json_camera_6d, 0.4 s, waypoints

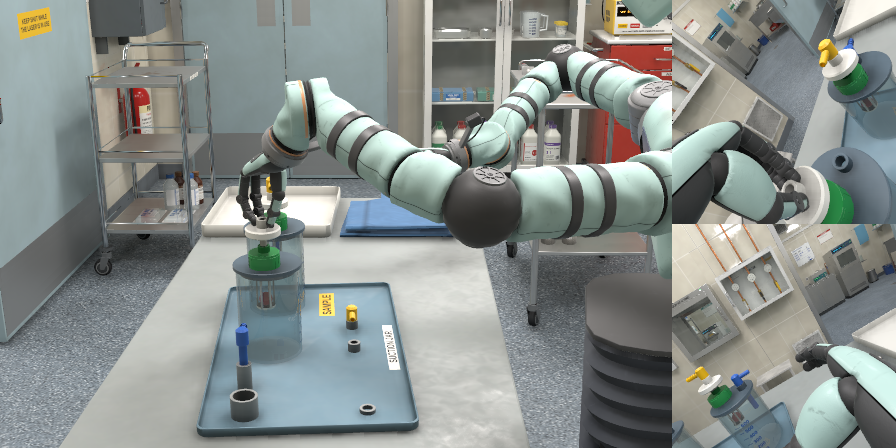R 110 -87 1632, -56 48 -68, -82 -16 56, 81, tips 13 -28 91, 18 107 92, 3 108 93. L -106 -10 1330, -2 95 32, 77 22 -60, 9, tips 12 -26 105, 17 -46 105, 4 -49 105. Base. Camera 620, -2 -95 -30
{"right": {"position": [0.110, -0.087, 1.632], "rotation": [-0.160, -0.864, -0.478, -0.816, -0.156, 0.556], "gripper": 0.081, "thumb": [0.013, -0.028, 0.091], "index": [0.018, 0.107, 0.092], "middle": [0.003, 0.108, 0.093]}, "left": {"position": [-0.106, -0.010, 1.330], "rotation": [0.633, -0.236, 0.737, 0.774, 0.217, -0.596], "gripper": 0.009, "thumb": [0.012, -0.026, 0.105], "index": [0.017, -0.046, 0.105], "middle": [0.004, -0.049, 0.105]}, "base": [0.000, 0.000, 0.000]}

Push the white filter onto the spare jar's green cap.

{"right": {"position": [0.110, -0.087, 1.632], "rotation": [-0.160, -0.864, -0.477, -0.816, -0.156, 0.556], "gripper": 0.081, "thumb": [0.013, -0.028, 0.092], "index": [0.018, 0.107, 0.092], "middle": [0.004, 0.108, 0.093]}, "left": {"position": [-0.105, 0.007, 1.336], "rotation": [0.634, -0.237, 0.736, 0.773, 0.216, -0.596], "gripper": 0.000, "thumb": [0.015, -0.051, 0.094], "index": [0.017, -0.031, 0.098], "middle": [0.004, -0.040, 0.101]}, "base": [0.000, 0.000, 0.000]}
